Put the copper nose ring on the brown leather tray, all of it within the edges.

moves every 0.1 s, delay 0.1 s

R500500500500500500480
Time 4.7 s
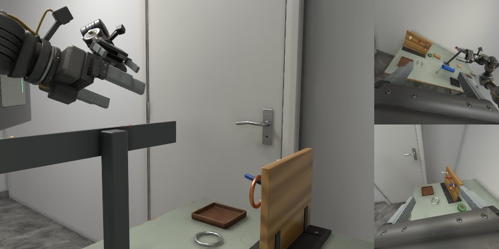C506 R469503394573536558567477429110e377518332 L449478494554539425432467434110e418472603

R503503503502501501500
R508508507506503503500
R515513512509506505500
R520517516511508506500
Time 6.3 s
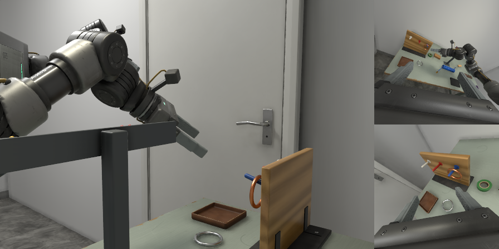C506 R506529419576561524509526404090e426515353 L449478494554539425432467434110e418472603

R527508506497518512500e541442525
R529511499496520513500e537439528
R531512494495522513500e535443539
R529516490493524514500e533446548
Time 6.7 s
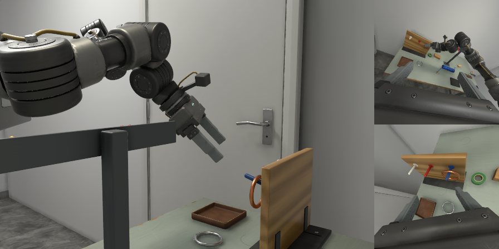C506 R517533421569573505483522404090e445495365 L449478494554539425432467434110e418472603

R525520486491526514500e531452558
R518518484491525511500e524465557
R512515486492522508500e517478553
R506509491495513504500e510489534
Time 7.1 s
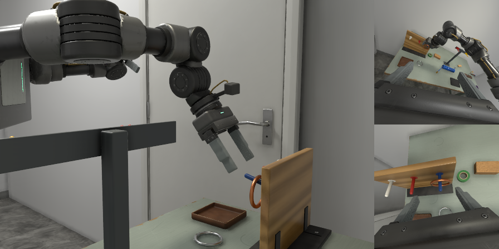C506 R528540415549583472445504417090e456476386 L449478495554539425432467434110e418471603

R501504497498505502500
hold
hold
hold
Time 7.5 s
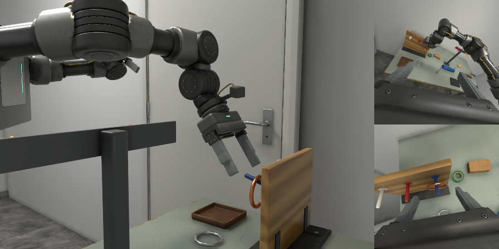C506 R529542413544583465438500422090e459473395 L449478494554539425432467434110e418472603

hold
hold
R500500502
hold
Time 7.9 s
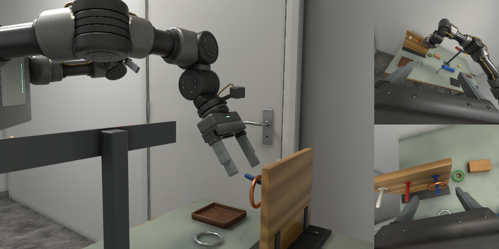C506 R529542414544583466438500421090e459473395 L449478495554539425432467434110e418472603

hold
hold
R505511494e501499502
R510522489e501500503
R512526486e501504502
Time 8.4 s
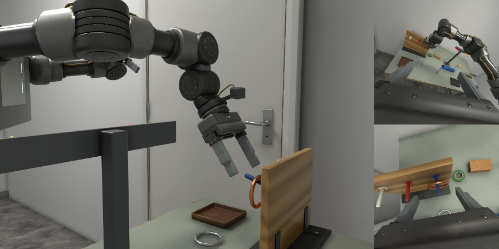C506 R530543413544583466438500421090e459473396 L449478495554539425432467434110e418472603

R511522488
R508517491
R505511494
hold
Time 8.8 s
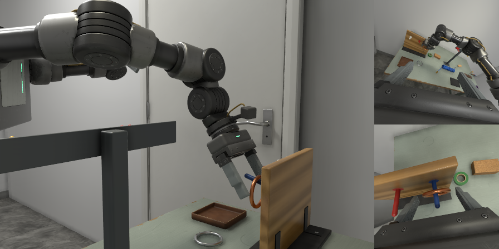C506 R534553408544583466438500421090e460476396 L449478494554539425432467434110e418472603

hold
hold
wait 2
R500499499
hold
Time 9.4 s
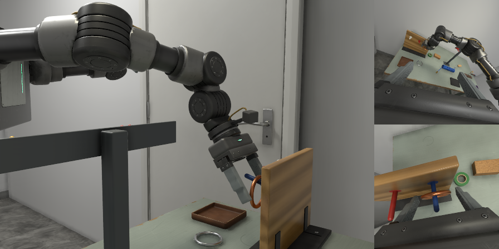C506 R535554408544583466438500421090e460476396 L449478494554539425432467434110e418472603

hold
hold
R500500500499501500460
R500500500499501500460
R500500500500500500460
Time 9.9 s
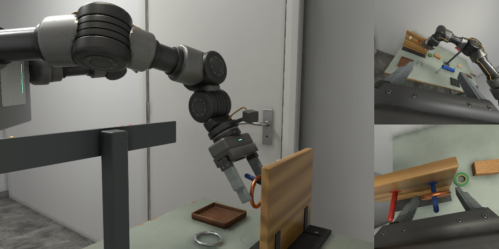C506 R535554407544583465438500422090e460476396 L449478494554539425432467434110e418472603

R500500500500499500462
hold
R499499500500500500500
hold
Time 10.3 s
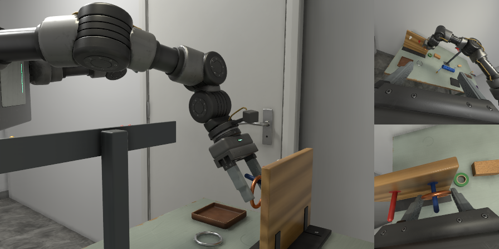C506 R535554407544583465438500421070e460476396 L449478494554539425432467434110e418472603

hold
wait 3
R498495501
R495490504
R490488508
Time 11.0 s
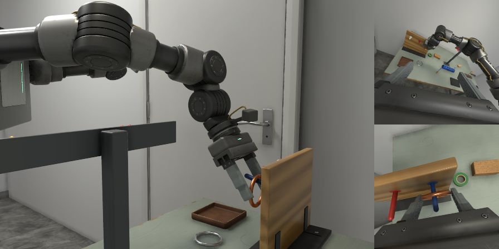C506 R534553407544583465438500422070e460476396 L449478494554539425432467434110e418472603

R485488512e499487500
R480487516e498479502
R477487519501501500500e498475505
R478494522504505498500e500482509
